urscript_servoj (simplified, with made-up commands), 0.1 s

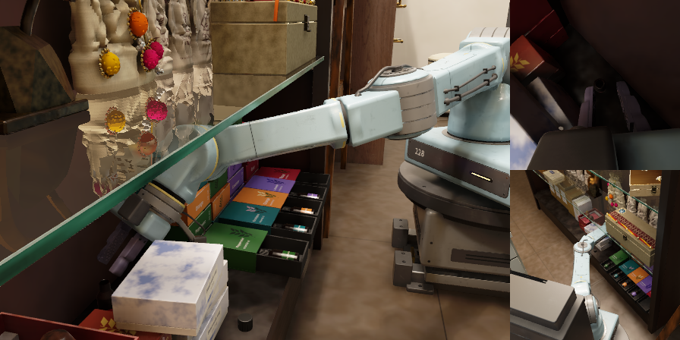R joints -32 96 -80 47 109 52 -71, 867 179 90, 67 23 -71, 39 -92 7, 29. Torso joints 16. Base. Camera 875 783 417, -31 -90 -31, -94 33 0
servoj([-0.5580, 1.6772, -1.4010, 0.8212, 1.8953, 0.9143, -1.2441])
rq_move(152)
set_torso([0.016])
set_base([0.000, 0.000, 0.0000])

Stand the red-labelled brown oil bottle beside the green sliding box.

servoj([-0.5296, 1.6943, -1.4030, 0.7519, 1.8962, 0.8910, -1.2565])
set_base([0.000, 0.000, -0.0002])
